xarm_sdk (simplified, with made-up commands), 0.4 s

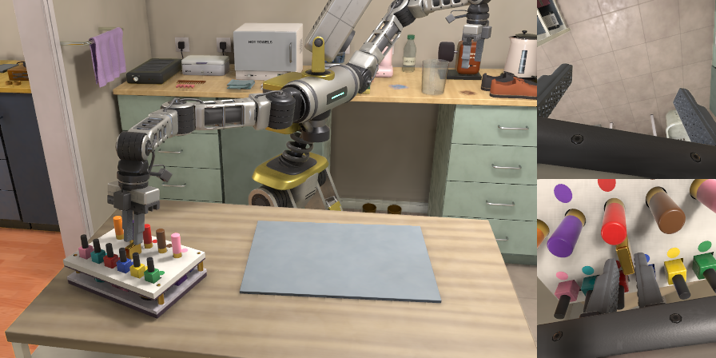R 60 -781 115, 2 -18 -98, 99 14 0, 18. L 381 398 326, 0 0 -100, 0 100 0, 110. Base. Camera 964 -1427 738, -57 71 -42, 79 61 -2
right.set_servo_cartesian([60.2, -780.9, 114.6, 180.0, 10.4, 97.8])
right.set_gripper_position(142)
left.set_servo_cartesian([381.0, 397.6, 326.1, 180.0, 0.1, -179.9])
left.set_gripper_position(850)
base.move(0.0, 0.0, 0.0)

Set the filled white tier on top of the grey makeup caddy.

right.set_servo_cartesian([59.5, -716.7, 180.2, 180.0, 10.4, 97.8])
right.set_gripper_position(320)
left.set_servo_cartesian([380.9, 397.9, 326.1, 180.0, 0.1, -179.9])
